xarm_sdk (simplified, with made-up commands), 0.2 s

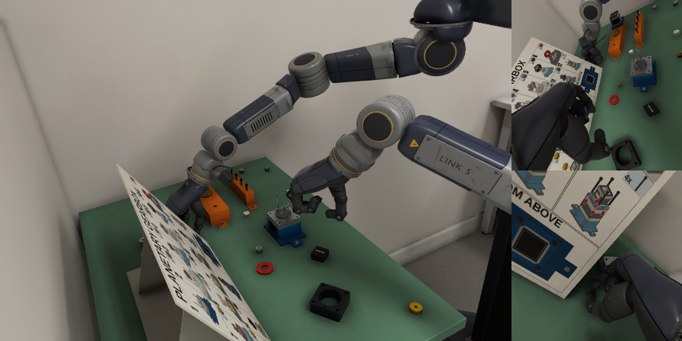R 687 -355 16, 0 0 -100, 100 0 0, 8, tips 15 31 124, 15 63 126, 6 43 74, -10 41 66, -21 39 60. L 510 -59 170, 0 0 -100, -57 82 0, 17, tips 17 -24 106, 17 -70 107, 6 -43 75, -10 -40 66, -21 -39 59. Base. Camera 846 462 607, -35 -81 -47, -90 44 -9
right.set_servo_cartesian([687.4, -354.6, 16.0, -179.9, -0.1, 89.7])
right.set_gripper_position(67)
right.move_thumb(14.8, 30.6, 124.2)
right.move_index(15.4, 62.8, 125.6)
right.move_middle(6.4, 43.4, 74.1)
right.move_ring(-9.7, 40.5, 66.4)
right.move_little(-21.3, 39.2, 59.5)
left.set_servo_cartesian([509.6, -58.9, 170.4, -179.9, 0.2, -145.1])
left.set_gripper_position(151)
left.move_thumb(16.9, -24.3, 106.1)
left.move_index(17.0, -69.5, 107.4)
left.move_middle(6.3, -43.3, 74.6)
left.move_ring(-9.8, -40.5, 65.8)
left.move_little(-21.4, -39.2, 59.5)
base.move(0.0, 0.0, 0.0)

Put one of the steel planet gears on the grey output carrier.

right.set_gripper_position(16)
right.move_thumb(14.8, 33.1, 124.2)
right.move_index(15.4, 57.4, 125.6)
right.move_middle(6.3, 43.4, 74.2)
right.move_little(-21.1, 39.2, 59.6)
left.set_servo_cartesian([509.6, -59.0, 170.4, -179.9, 0.2, -145.1])
left.set_gripper_position(153)
left.move_thumb(16.9, -24.2, 106.2)
left.move_index(16.7, -69.6, 107.4)
left.move_middle(6.3, -43.4, 74.7)
left.move_ring(-9.9, -40.6, 65.3)
left.move_little(-21.0, -39.4, 58.9)
